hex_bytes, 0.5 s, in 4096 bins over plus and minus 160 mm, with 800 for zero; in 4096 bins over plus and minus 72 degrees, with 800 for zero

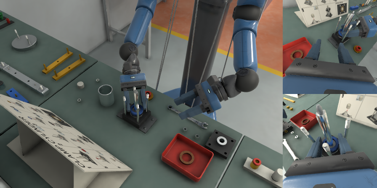R -25 682 554, 14 45 -88, -99 0 -15, 48. L 127 631 506, -88 45 -14, -15 0 99, 52. Base. Camera 1599, -1 74 67, 100 1 0

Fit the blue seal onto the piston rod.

7D07FE81B800800800629800800800800800800724800800800
